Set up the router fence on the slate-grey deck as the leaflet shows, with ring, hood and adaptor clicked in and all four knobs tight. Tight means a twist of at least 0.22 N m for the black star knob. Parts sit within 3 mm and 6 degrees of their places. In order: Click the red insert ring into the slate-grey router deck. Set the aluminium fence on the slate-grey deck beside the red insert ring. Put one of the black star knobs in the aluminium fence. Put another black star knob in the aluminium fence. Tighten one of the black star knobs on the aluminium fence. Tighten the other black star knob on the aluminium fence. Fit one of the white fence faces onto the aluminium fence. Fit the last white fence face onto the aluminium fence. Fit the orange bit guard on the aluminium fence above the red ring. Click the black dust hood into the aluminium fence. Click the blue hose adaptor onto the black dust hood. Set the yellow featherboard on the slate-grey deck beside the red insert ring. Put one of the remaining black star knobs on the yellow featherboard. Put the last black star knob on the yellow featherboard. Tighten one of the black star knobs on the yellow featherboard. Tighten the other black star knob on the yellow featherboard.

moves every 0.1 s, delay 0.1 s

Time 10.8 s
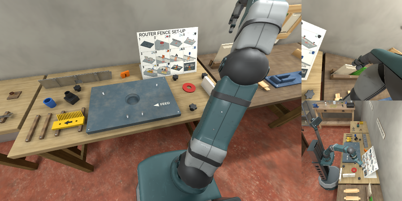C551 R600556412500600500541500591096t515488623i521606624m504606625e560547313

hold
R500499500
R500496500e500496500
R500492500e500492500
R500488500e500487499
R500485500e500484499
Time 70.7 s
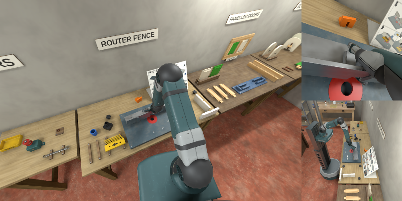C551 R502717379486595473501527596000t565596579i522549586m505544581e520575340

R500506501m500500494
R500507501
R501507501
R499506499
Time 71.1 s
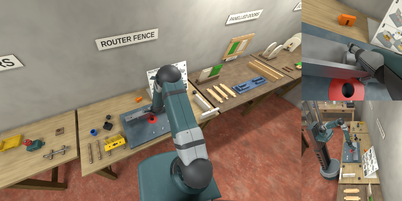C551 R502720381485596475502526597000t565595579i522549586m505544581e520578342

hold
hold
hold
R493499498
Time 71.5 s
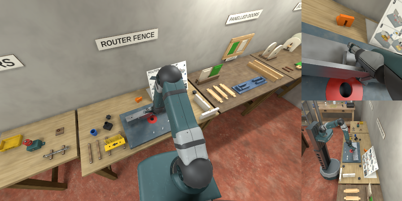C551 R503720381485596477502524597000t565595580i522549586m504544581e520579342

R493495498
R493491498
R495489498
R497491498499500500500
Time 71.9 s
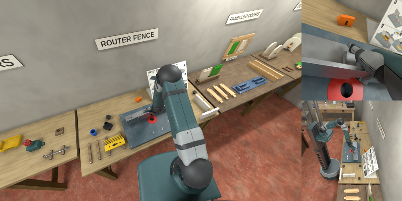C551 R502719380485595474502526596000t565595580i522549586m505544581e520577341

hold
hold
hold
R498497501501501501500
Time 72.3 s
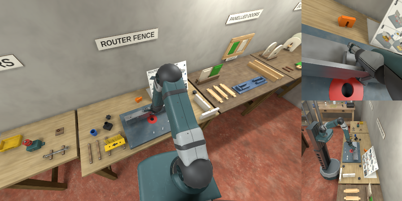C551 R501717380485595473502528596000t565595580i522549586m505544581e520576340

R496497502
R496498502
R499498501
hold
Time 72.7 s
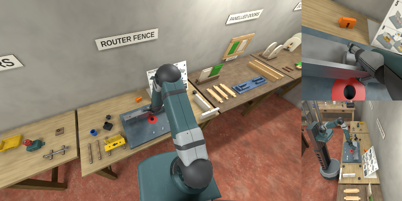C551 R500717380484595473503528596000t565596580i522549586m505544581e519576340

hold
hold
R502498501
R502501501
R502505501
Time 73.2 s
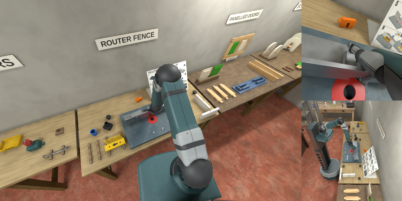C551 R500718380484595473503527596000t565596580i522549586m505544581e519576340

R501508500
R501508500
R500505499
hold
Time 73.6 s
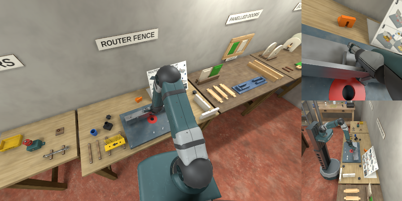C551 R501720382484596475502525597000t565595580i522549586m504544581e519579342

hold
hold
R493499497
R492495497
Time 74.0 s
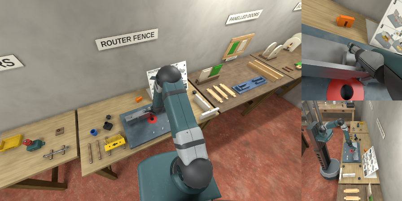C551 R502720382484596476503524597000t565595580i522549586m504544581e520579342

R492491497
R495489498
R497491499
hold
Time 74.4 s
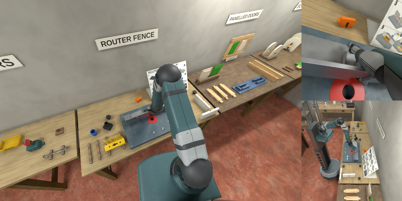C551 R500717381484595474503527596000t565596580i522549586m505544581e519577341

hold
hold
R500497499500501501500
R500497498
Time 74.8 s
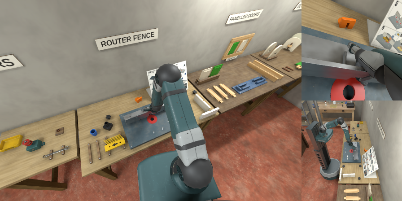C551 R500717380484595473503528596000t565596580i522549586m505544581e519576340

R500498497500501501500
R500498497500501501500
R500498499
hold
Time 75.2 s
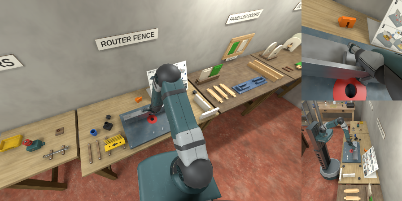C551 R499717379483595472505529596000t565596580i522549586m505544581e519576340

R501498500501500500500
hold
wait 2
R502499501
R502502501
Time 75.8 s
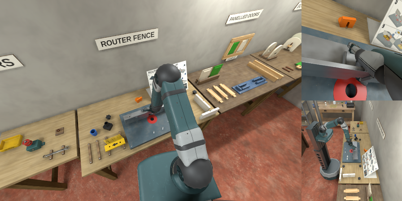C551 R499717379483595473505529596000t565596580i522549586m505544581e518576340

R502506500
R501507500
R500508500
R500504500
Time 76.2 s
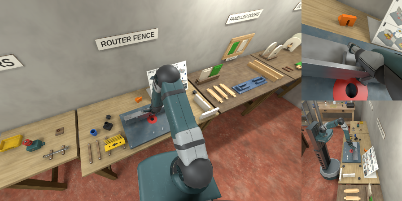C551 R500720379483595473505528596000t565596580i522549586m505544581e518578341

hold
hold
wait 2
R501500499
R501503499
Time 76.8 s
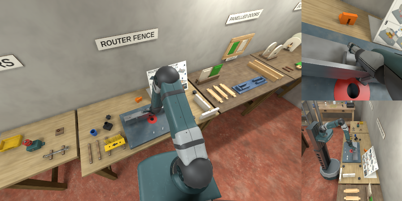C551 R499722379483595473505529596000t565596580i522549586m505544581e518580341

R501505499
R501507499500500500500
Ri500500496m500503497
R499502498i500503496m500507501
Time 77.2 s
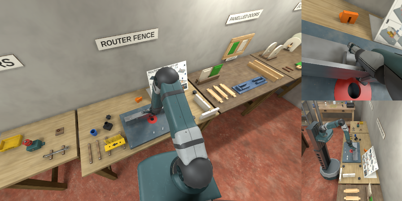C551 R500724380483595473505528596000t565595580i522549586m505544581e518582343

Ri501505497m501509502
R497501498i501505497m501512505
R495499496496501500500i500504496m500511504
R496497494493499499500i500503498m500513505
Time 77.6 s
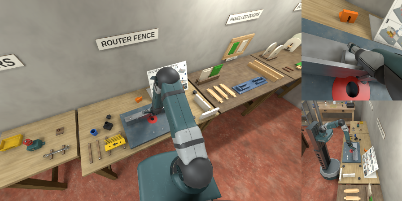C551 R501724380484595473504528596000t565595580i522555585m505548584e519582343

R497495491492498498500t499500500i500502499m500510504
R499493490491498497500i500501501m499510506
R501491490490498497500m499508506
R503491490491497497500i500499504m499510509
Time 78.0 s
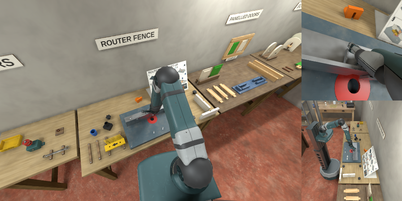C551 R501722377489592463501538593000t564596580i522562586m505560589e518580341

R504491491492496497500i500497503m499508508
R505492491494496497500i500497506m499510510
R504494491494496498500i500495504m500506507
R504494490494496498500i501502509m501508508
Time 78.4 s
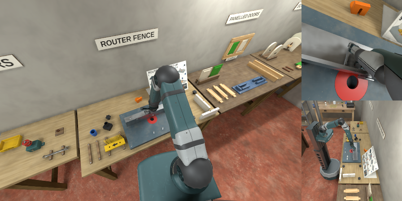C551 R501719375496587452498548588000t564596579i522568593m504570599e518578340

R504495490494497498500i501502508m501502504
R503496491494497498500i502510510m501510507
R502497492494497498500i501511510
R501497495494498498500i501511507
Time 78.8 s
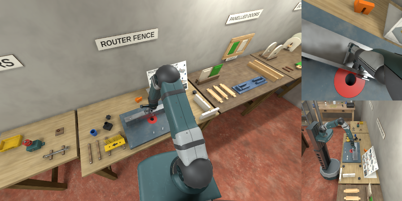C551 R502716374501583445496555583000t564596579i524576603m505577608e518578341

R500496500496499499500i499503500
Ri498498497
Ri498496496
hold
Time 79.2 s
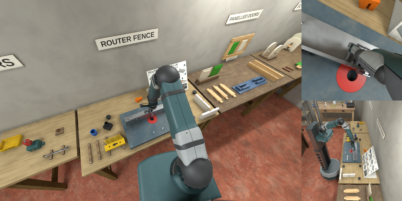C551 R502715373504580440495560580000t564596579i524583607m505584611e518578341

hold
hold
R499500500
R499501500
hold
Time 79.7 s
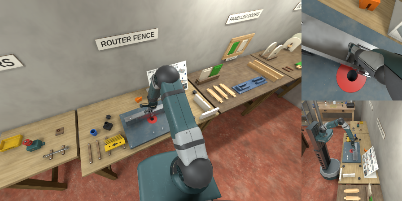C551 R502715373504580440495560580000t564596579i523581605m505584611e518578341

R500500501
hold
hold
R500500508
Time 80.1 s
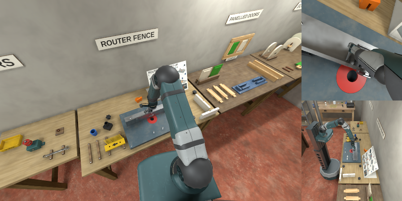C551 R502715374504580440495560580000t564596579i523581605m505584611e518578341

R500498515500501500500
R500489516
R500478511
R499464506
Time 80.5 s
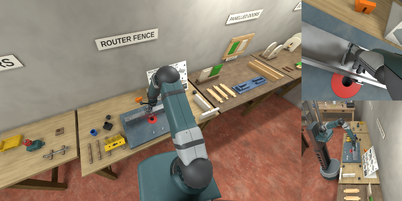C551 R502712379503580440496560580000t564596579i523581605m505584611e518579341

R500456501
R500460500
R500471500
R500485501
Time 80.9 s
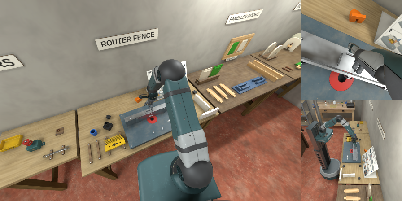C551 R501696380503580440496560580000t564596579i523581605m505584611e520569336

R500495500
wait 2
Rt503498502i500501502m500499500
Rt512480514i499506511m499491497
Rt507449532i496515518m500473486
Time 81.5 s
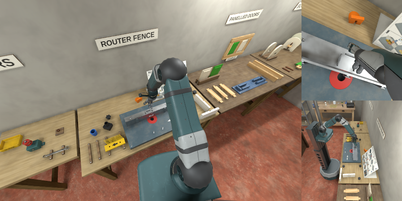C551 R501694380503580440496560580000t565595580i523581605m505584611e521566334

Rt479421542i493518516m501465472
Rt445413530i494514508m501473471
Rt449439513m501487481
Rt464467499i499504499m501496492
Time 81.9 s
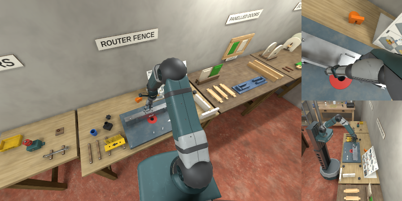C551 R501694380503580440496560580039t553521624i517602625m505549586e521566334

Rt486487497m500498495
Rt493495498m500498496
R501500501t497504501i500495501
R508501508502502501500t498512501i499483501
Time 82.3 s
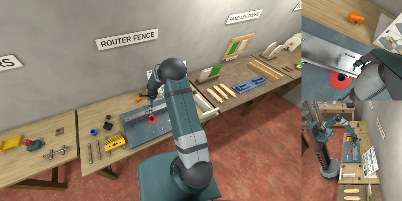C551 R501694380503580440496560580073t517488623i516605624m506545576e521566334

R518503517505504501500t499514501i499484501
R528505526508505502500t500511500i500487500
R536507534510505502500
R540508538512505501500i500495500
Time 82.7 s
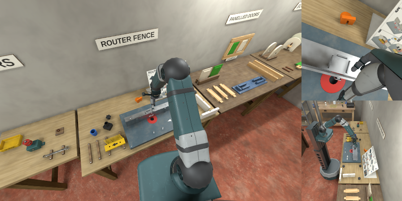C551 R508695386499583445498555583050t515501626i515588625m506544575e525567336

R540508538512506501500t500502498
R540508538512505500500t499500500i500496500m500500499
R541508538512505500500t500516500i501483499m500500498
R541509538512504499500t500505500i500501500m500500499
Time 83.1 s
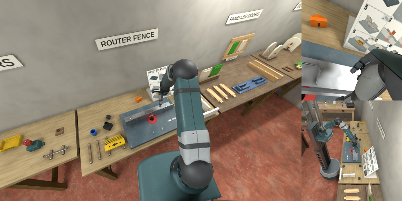C551 R523699403494591459504541591043t515505624i515583625m506544575e534572341

R541509538512504499500i500505500
R541508538513503498500m500500501
R540508538513503498500
R540509538512503497500
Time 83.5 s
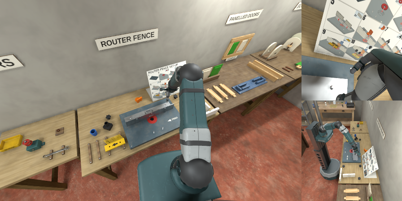C551 R540702419494597475510525596038t515511624i515583625m506544574e542579345

R540509538512502497500
R540510537512502496500
R538512536511502496500
R528517527509501497500
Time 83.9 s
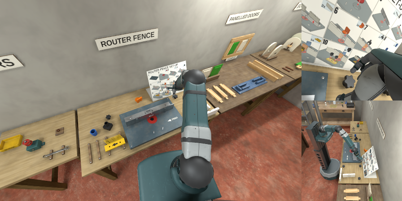C551 R556706436497600492514509599039t515510624i515583625m506544574e550590349

R516520515505501498500
R506515505
R502507501
R501501500501500500500
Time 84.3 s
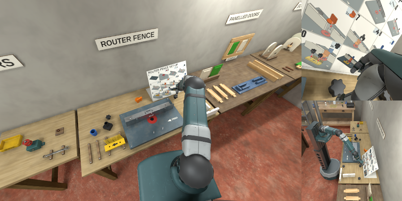C551 R564713444499600499516501599039t515510624i515583625m506544574e553601351

hold
R500500500
R499505500
R499512501
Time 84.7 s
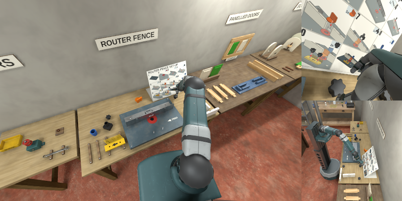C551 R564714444500600500516500599039t515510624i515583625m506544574e553601351

R499516501
R500518500
R500516500
R500515499
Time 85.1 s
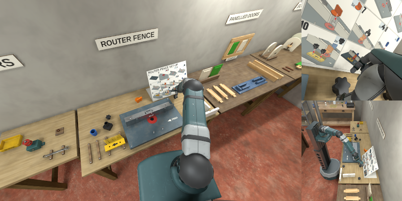C551 R564719444500600500516500599039t515510624i515583625m506544574e553606352

R500509500
hold
hold
hold
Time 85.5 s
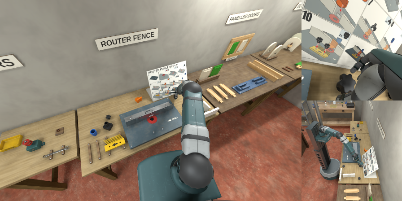C551 R564724444500600500516500599039t515510624i515583625m506544574e553610352

R500500500
Rt500511500i500490500
Rt500513500i500488500
Rt500513500i500488500
Rt500510500i500488500
Rt500500499i500497499
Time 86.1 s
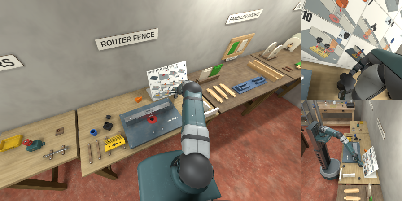C551 R564724444500600500516500599025t515520625i515575626m506544574e553610352

Rt501504499i501494499m500500498
Rt501509498i501491498m500500497
Rm500500497
Rt501512498i501489498m500500497
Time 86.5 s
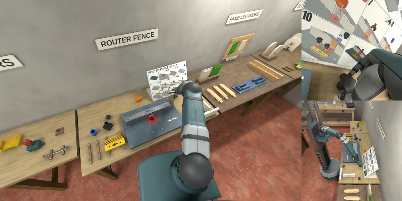C551 R564724444500600500516500599024t515519624i515573625m506544573e553610352

Rm500500497
R500496500m500500497
R500488500m500500497
R497478498
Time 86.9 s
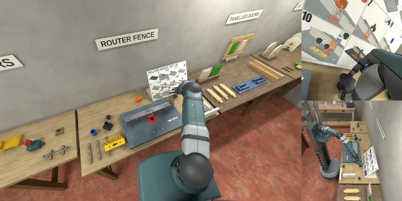C551 R564723444500600500516500599023t515520624i515572625m506544568e553610352

R491469491500499500500m500500497
R482466482500497500500
R472473471500496500500m500500497
R464482463500495500500
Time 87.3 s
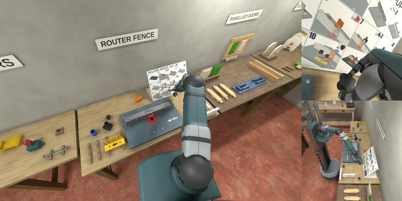C551 R559710439500600501513499599023t515520624i515573625m506544565e551596350

R460487460499494500500
R459489459499493500500m500501499
R460492460499493500500
R465499465499494500500
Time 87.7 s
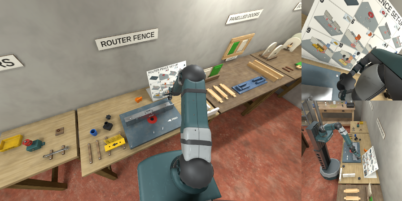C551 R543705422500600501505499600024t515520624i515572625m506544563e545580345

R476510478
R488516490499498501500
R496512497
hold
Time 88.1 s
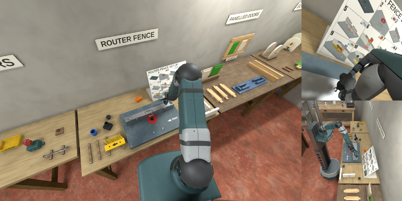C551 R535709414499600500500500600024t515520624i515572625m506545563e540578344

hold
hold
R500500500500500500500
R500501500
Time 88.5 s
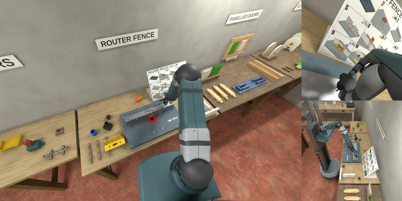C551 R535709414499600500500500600024t515520624i515572625m506545563e540578344

R500503498502500500500
R500506497
R501507498
R501507500
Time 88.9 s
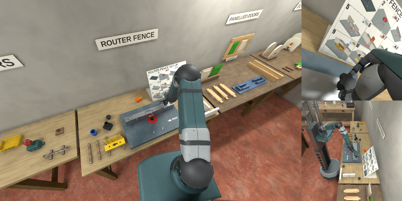C551 R535711413499600502500498600024t515520624i515572625m506545563e540579345

R500507500
R500506500
hold
hold
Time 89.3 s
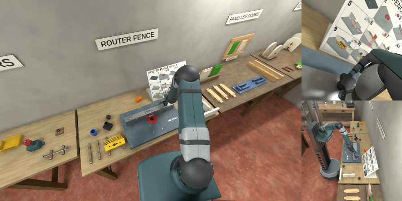C551 R535713413499600502500498600024t515520624i515572625m506545563e540581346

hold
Rt501507499i501494499
Rt500501500i500499500
Rt500498500i500502500
Rt500496500i500504500
Rt500493500i500508500m500500502
Rt500493500m500499506
Rt500497500m500500506
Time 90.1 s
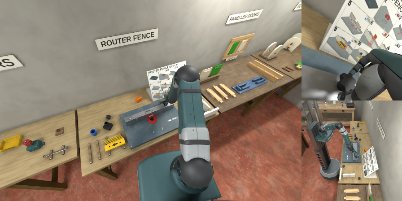C551 R535713413499600502500498600030t515515624i515577625m506545563e540582346

Rm500500506
Rm500500505
Rm500499504
Rm500499503
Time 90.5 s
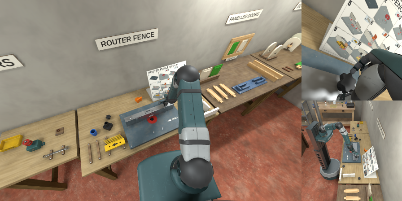C551 R535713413499600502500498600036t515512624i515581625m506544571e540582346

hold
Rm500500501
R500495500
R499482500
R492473498500499500500t500498500i500502500
